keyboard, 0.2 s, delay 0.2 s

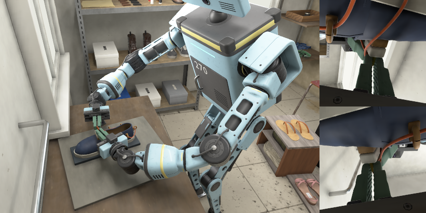R -251 661 820, 21 -2 -98, 98 0 21, 5. L -232 661 783, -66 -3 75, -75 1 -66, 5. Base. Camera 784, 1 56 83, 100 -2 0

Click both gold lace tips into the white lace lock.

R> r1 x5 L> r1 x5
